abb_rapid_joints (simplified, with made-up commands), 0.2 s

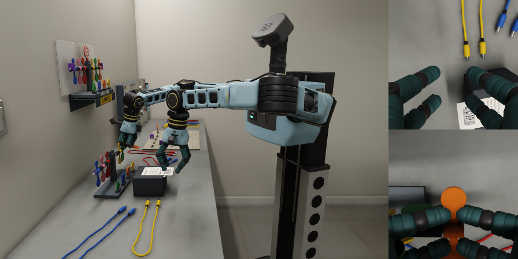R joints 94 44 -99 73 -96 78 -36, 612 -312 95, 19 -9 -98, -41 -91 1, 3, tips 19 -9 108, 19 10 109, -19 10 108, -19 -10 108. L joints 107 31 -105 96 -81 76 36, 505 82 142, 12 -7 -99, 88 -46 14, 27, tips 19 22 131, 19 -22 131, -19 -22 131, -19 22 131. Torso joints 691. Base. Camera 724 886 470, -34 -91 -24, -94 35 0
T_ROB_R: MoveAbsJ [93.6,44.2,-98.8,72.6,-95.9,77.7,-36.3], v10, fine, tool0;
T_ROB_R: g_MoveTo 3.5;
T_ROB_R: Set_thumb [18.6,-9.3,108.4];
T_ROB_R: Set_index [18.6,10.4,108.6];
T_ROB_R: Set_middle [-18.6,10.1,108.2];
T_ROB_R: Set_ring [-18.6,-9.7,107.8];
T_ROB_L: MoveAbsJ [106.6,30.9,-104.7,96.3,-81.3,75.8,36.1], v10, fine, tool0;
T_ROB_L: g_MoveTo 27.1;
T_ROB_L: Set_thumb [18.6,21.6,131.0];
T_ROB_L: Set_index [18.6,-21.6,131.1];
T_ROB_L: Set_middle [-18.6,-21.6,131.2];
T_ROB_L: Set_ring [-18.6,22.0,131.2];
Set_torso [691.2];
Set_base [0.0,0.0,0.0];

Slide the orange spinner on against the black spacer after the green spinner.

T_ROB_R: MoveAbsJ [93.4,41.7,-98.6,70.6,-95.8,77.8,-35.8], v60, fine, tool0;
T_ROB_R: g_MoveTo 0.0;
T_ROB_R: Set_thumb [18.5,-5.5,106.2];
T_ROB_R: Set_index [18.6,4.6,104.7];
T_ROB_R: Set_middle [-18.6,5.2,105.0];
T_ROB_R: Set_ring [-18.6,-4.8,104.2];
T_ROB_L: g_MoveTo 27.5;
T_ROB_L: Set_thumb [18.6,21.7,131.0];
T_ROB_L: Set_index [18.6,-21.5,131.2];
T_ROB_L: Set_middle [-18.6,-21.5,131.2];
T_ROB_L: Set_ring [-18.6,21.9,131.2];
